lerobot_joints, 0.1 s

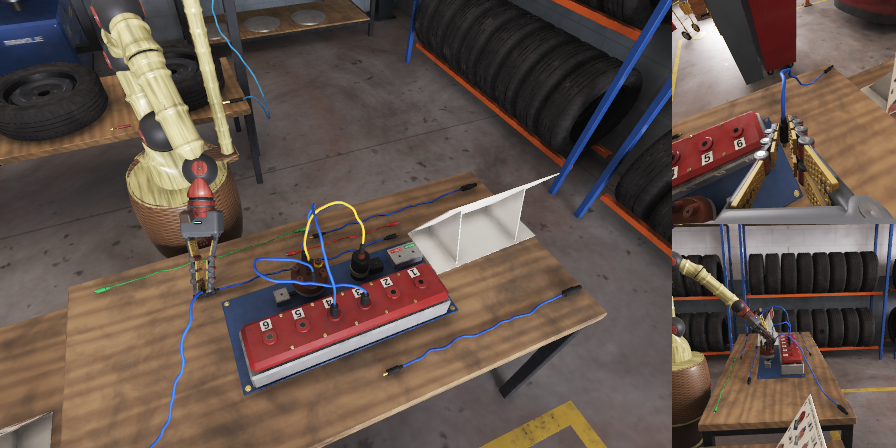R joints -9 -31 64 101 -81 24 -71, 584 -18 253, 67 -29 -68, -44 -90 -6, 13. Torso joints 216. Base. Camera 1178 34 1059, -59 30 -75, 44 90 1
{"j1.pos": -9.4, "j2.pos": -30.7, "j3.pos": 63.7, "j4.pos": 100.8, "j5.pos": -81.3, "j6.pos": 23.5, "j7.pos": -71.4, "grip.pos": 10, "t1.pos": 216.5, "forward.pos": 0.0, "left.pos": 0.0, "turn_left.pos": 0.0}

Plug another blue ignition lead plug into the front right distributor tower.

{"j1.pos": -15.9, "j2.pos": -41.1, "j3.pos": 73.1, "j4.pos": 104.8, "j5.pos": -101.7, "j6.pos": 28.1, "j7.pos": -52.0, "grip.pos": 0, "t1.pos": 215.5, "forward.pos": 0.0, "left.pos": -0.1, "turn_left.pos": 0.0}
